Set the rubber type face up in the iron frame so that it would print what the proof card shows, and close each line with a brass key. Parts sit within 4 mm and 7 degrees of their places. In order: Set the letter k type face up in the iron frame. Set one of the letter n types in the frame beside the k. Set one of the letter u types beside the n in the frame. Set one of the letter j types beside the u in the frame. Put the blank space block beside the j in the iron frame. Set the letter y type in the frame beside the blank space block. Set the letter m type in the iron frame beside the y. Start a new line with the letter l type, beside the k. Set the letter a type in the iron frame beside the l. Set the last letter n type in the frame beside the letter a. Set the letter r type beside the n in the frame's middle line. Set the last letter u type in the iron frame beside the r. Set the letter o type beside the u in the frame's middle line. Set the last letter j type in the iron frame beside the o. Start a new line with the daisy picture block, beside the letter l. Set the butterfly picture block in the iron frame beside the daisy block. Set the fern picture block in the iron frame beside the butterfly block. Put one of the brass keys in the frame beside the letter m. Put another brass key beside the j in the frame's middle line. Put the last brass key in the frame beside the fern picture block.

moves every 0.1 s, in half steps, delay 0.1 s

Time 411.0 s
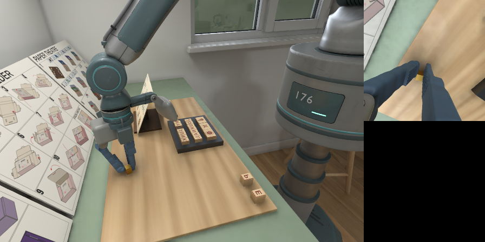C531 R456592346501600500585499553013e524463368

R527424515
R550424534
R569438554
R582460571
R585478582
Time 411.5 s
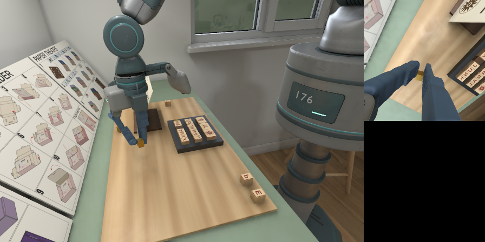C531 R469575357500600499585500553013e532439374

R581488590
R575496595
R570500599501502497500
R563506604
R558512606503506497500
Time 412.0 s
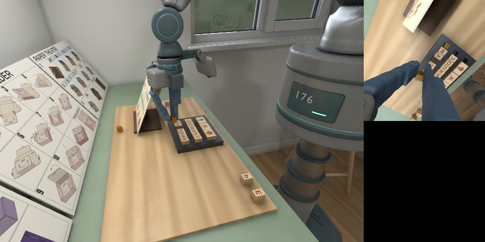C531 R488575383501600499585500552013e537427389

R550520603508522488500
R542528593512540480500
R527536569510540481500
R514536542507532484500
R509522518505518491500
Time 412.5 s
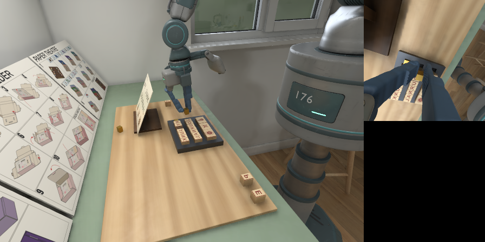C531 R497583404515599503595485526013e532434401

R505508507
hold
hold
hold
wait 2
R503506497
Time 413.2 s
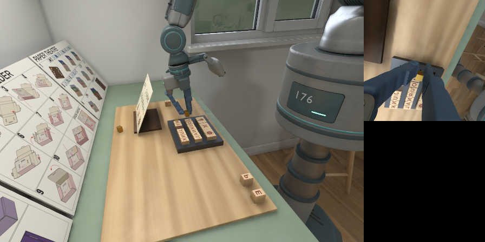C531 R498584405516599504596484523013e531435401

R501512493500502500500
R501514493
R503512492
R504510494
R503506497
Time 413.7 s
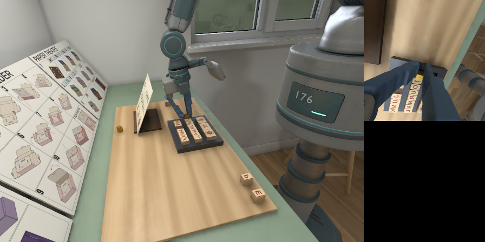C531 R498588403516599504596483523013e529438400

R497502499
R496500500
R500498500498500505500
R503498501498500512500
R503498501499500509500
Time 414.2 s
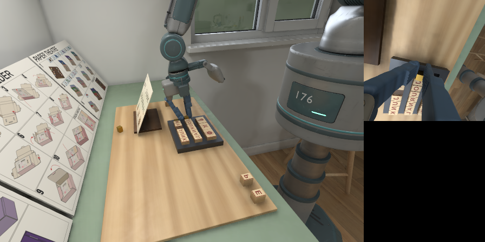C531 R497589403514599503596486523013e529438400

R502498499499500503500
R502496499
hold
hold
hold
R506498500500500500510
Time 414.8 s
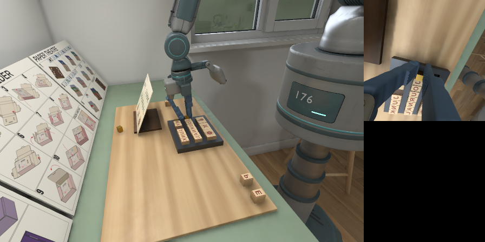C531 R497589403511599502597488523013e530437401

R509498501500500500507
R507496501
hold
hold
hold
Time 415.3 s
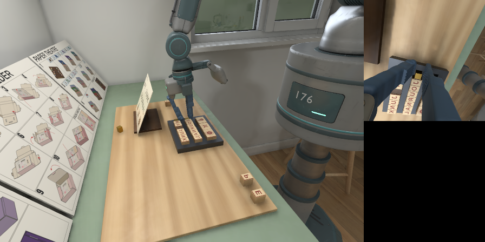C531 R498589404511599502597488523020e530437401

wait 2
R503474492
R503454480501504502504
R496456441501512504500
R489472403501520502500
R477482382501526502500
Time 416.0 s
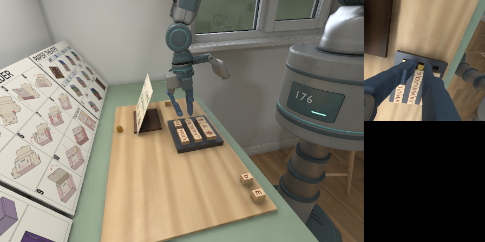C531 R497582395510599502598490517024e534431393

R467488380501530504500
R454492385501534504500
R438494393500536504500
R415496416500542504500
R396498445502546506500
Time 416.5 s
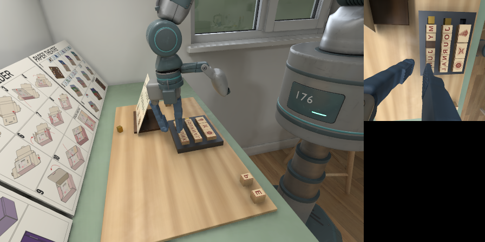C531 R484579365508600502599493486024e532438376

R386502490504546505500
R384502529504544505500
R390502563502538506500
R401502581502532506500
R413504589503528503500
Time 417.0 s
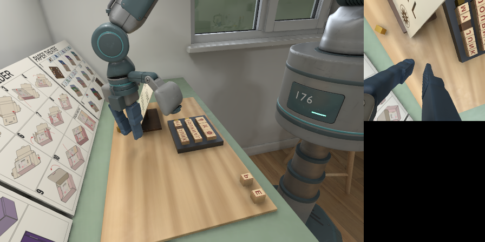C531 R454580368506600504586497448024e522457381

R425504588503526503500
R445504574503520503500
R464504555501514504500
R482502531501508504500
R494500513
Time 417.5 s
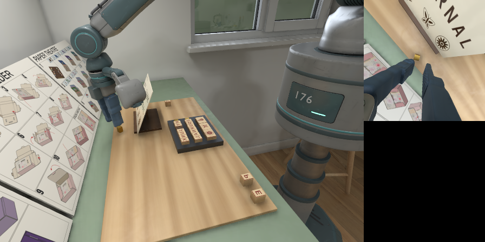C531 R438582387506600504574498433024e518471391

hold
hold
hold
hold
hold
R503514501
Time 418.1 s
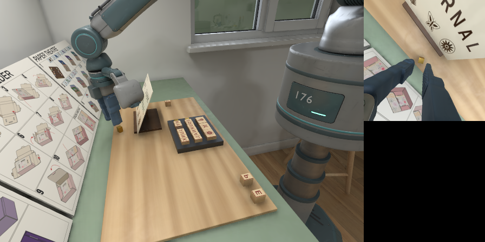C531 R437582388505600505574499433024e518471391

R503532501
R501544504500502500500
R499540503
R500526504
R500510504
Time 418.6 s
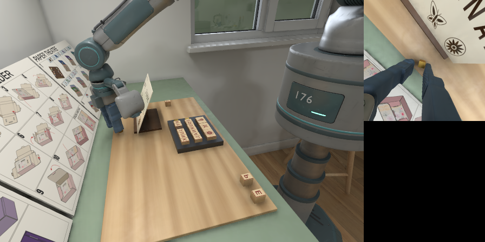C531 R437592388506600505573499432024e516481391

hold
R503498501
R502496499500500500483
hold
hold
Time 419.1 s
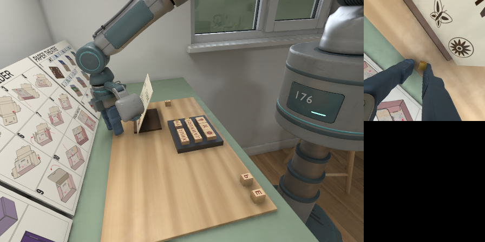C531 R436593389506600505573499432022e516482391

hold
hold
hold
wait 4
R506468498
R510444492500506500500
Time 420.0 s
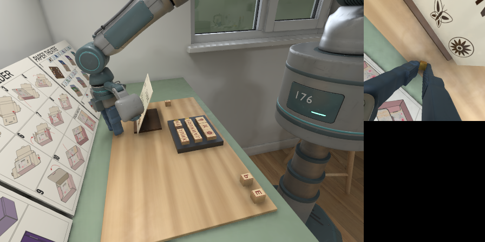C531 R436591389506600505573499432013e516480391

R522440463500536500500
R540458432500568500500
R560474413500588500500
R577488411499594498500
R588496418499596498500
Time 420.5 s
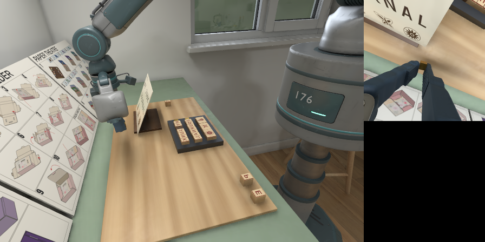C531 R448582372507600502519500402013e521461383

R596500427497596499500
R600502443498594501500
R595504458500588500500
R575506472499570498500
R551508486499548498500
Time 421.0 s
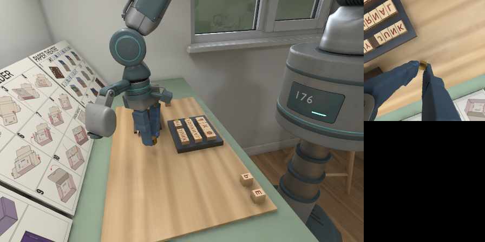C531 R472583358506600496441500419013e528445375

R526510496499526498500
R512512497
R504522500
R502530499
R503526501
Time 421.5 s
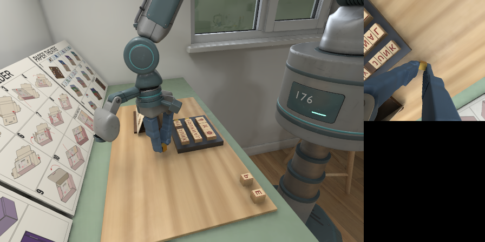C531 R475589357507600495432501427013e527448375

R502518499
R502510499
R502508499
hold
hold
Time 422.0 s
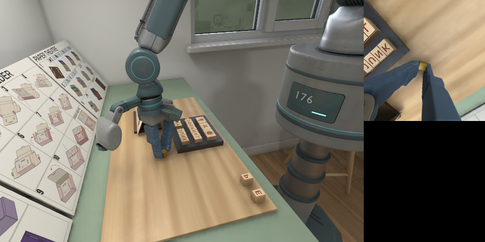C531 R475593357506600495432501426013e526451374

R503498501
hold
R503500501
hold
R503500501
R503500501501500502500
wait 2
R502498499500500500500
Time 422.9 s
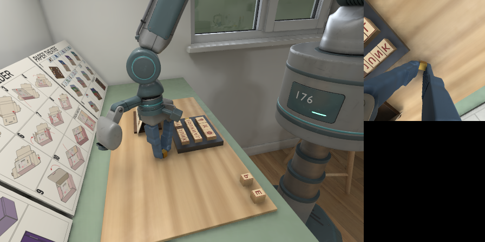C531 R475593357506600495432500426013e526451374

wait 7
R502498499500500500510
R502498499500500500508
hold
hold
R504496500
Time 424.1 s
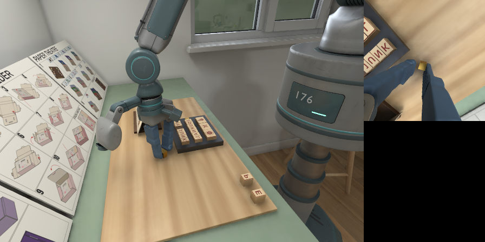C531 R475593357506600495432500426021e526451374

hold
hold
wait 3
R501496497
hold
hold
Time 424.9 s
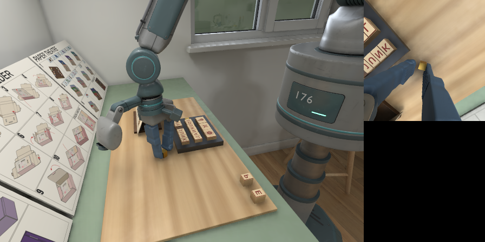C531 R475593357506600495432500426021e526451374

R503492501
R503470501
R504448499500494500503
R508444499501466502500
R513454499503436503500
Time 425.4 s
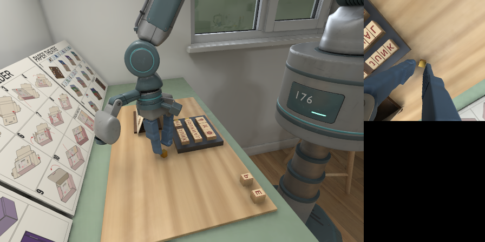C531 R475586357506600495436500423023e529444375

R515472500503416503500
R519484499501406504500
R522492500500402504500
R521494498500402504500
R519498499500404504500
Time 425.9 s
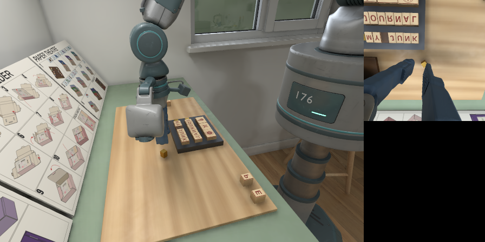C531 R479580357503600500514499401024e533438373

R517504500499412503500
R513506499499430503500
R508506499499450503500
R506506500500472500500
R504504500
